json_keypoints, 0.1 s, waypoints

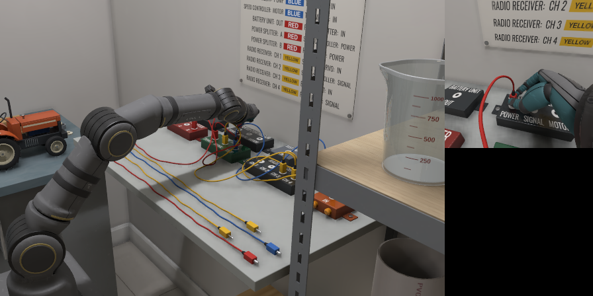R 681 123 50, 22 67 -71, 97 -18 13, 1, tips 15 29 104, 14 48 105, 6 37 53. Base. Camera -134 -864 511, 56 73 -39, 80 -61 0
{"arm": {"points": [654.2, 42.3, 135.6, 670.6, 124.4, 49.0, 690.6, 120.7, 51.7], "thumb": [15.4, 29.4, 103.8], "index": [13.7, 47.6, 105.2], "middle": [5.8, 37.4, 52.9]}, "base": [0.0, 0.0, 0.000]}

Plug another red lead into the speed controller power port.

{"arm": {"points": [653.5, 44.6, 123.2, 669.0, 126.6, 36.4, 689.1, 122.9, 38.9], "thumb": [15.3, 53.1, 92.8], "index": [18.6, 22.7, 92.2], "middle": [5.7, 36.4, 54.2]}, "base": [0.2, 0.1, 0.000]}
